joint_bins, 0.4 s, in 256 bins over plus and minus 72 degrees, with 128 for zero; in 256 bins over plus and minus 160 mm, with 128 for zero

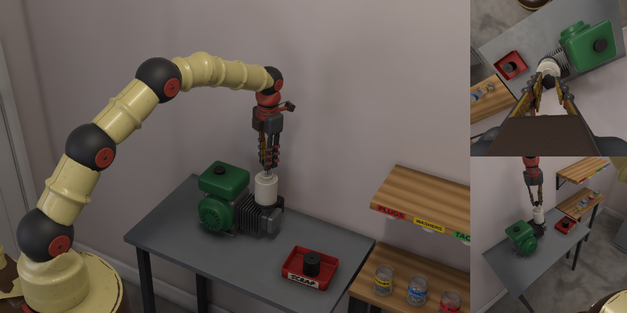R joints 1 42 12 62 0 63 -170, 782 -9 317, 0 0 -100, 19 98 0, 28. Torso joints 331. Camera -454 -1113 1483, 58 58 -57, 70 -71 -1

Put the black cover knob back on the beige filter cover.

128 129 129 129 128 126 128 37 128
